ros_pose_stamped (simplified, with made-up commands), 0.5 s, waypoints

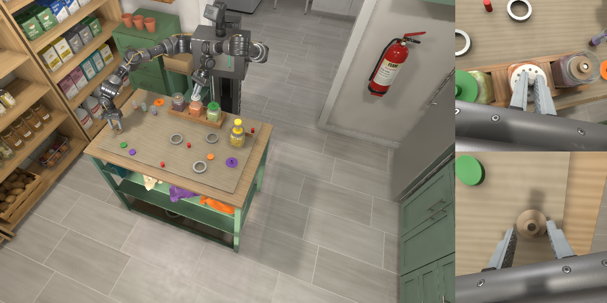R 664 -530 64, 14 1 -99, 10 -100 0, 46. L 402 -76 197, 50 -29 -82, -50 -87 0, 11. Base. Camera 1609 431 1341, -58 -15 -80, -24 97 -1
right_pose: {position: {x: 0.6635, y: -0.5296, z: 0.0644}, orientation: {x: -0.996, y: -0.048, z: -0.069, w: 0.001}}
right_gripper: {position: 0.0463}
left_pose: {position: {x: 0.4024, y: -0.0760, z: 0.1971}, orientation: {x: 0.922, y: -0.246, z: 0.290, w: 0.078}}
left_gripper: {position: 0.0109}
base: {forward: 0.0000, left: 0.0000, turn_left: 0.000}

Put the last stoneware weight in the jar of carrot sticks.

right_pose: {position: {x: 0.6636, y: -0.5298, z: 0.0434}, orientation: {x: -0.996, y: -0.048, z: -0.069, w: 0.001}}
left_pose: {position: {x: 0.4124, y: -0.0790, z: 0.1783}, orientation: {x: 0.922, y: -0.246, z: 0.290, w: 0.078}}
left_gripper: {position: 0.0082}
